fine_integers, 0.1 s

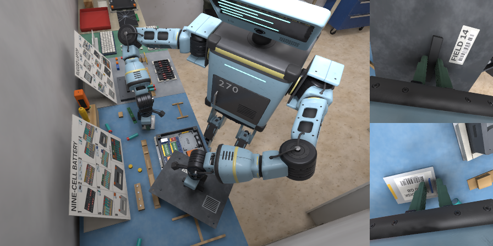R 301 -372 23, 0 0 -100, 80 60 0, 22. L 471 21 109, 1 0 -100, -100 -9 -1, 18. Base. Camera 781 131 988, -51 -29 -81, -55 84 5
30069,-37248,2272,-14105,-28059,-42,2160,47069,2079,10913,-23142,21155,-73,1757,0,0,0

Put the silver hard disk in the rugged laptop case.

29964,-37241,2211,-14222,-27996,-38,0,47048,2085,10976,-23145,21155,-75,0,9,3,-5
